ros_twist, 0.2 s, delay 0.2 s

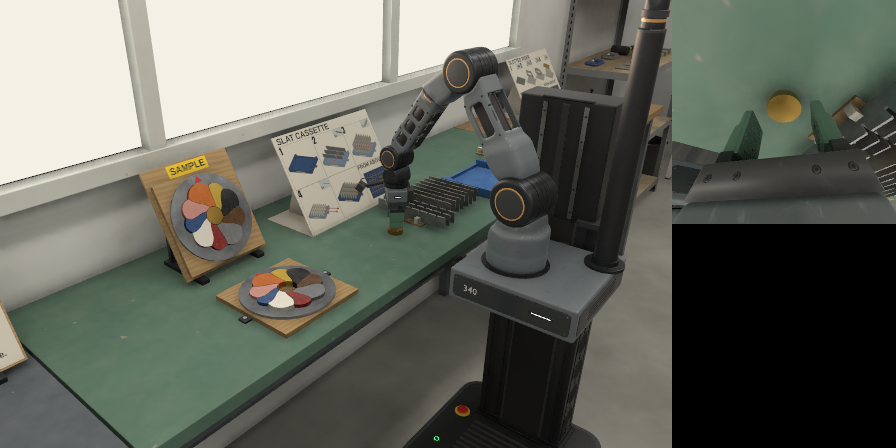R 6 -391 45, -1 -1 -100, -75 -66 1, 61. Base. Camera 1263 496 755, -68 -60 -43, -66 75 -2

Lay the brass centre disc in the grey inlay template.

twist: {linear: {x: -0.005, y: 0.002, z: -0.047}, angular: {x: 0.00, y: 0.00, z: 0.00}}
gripper: {position: 0.061}
cmd_vel: {linear: {x: 0.000, y: 0.000}, angular: {z: 0.00}}
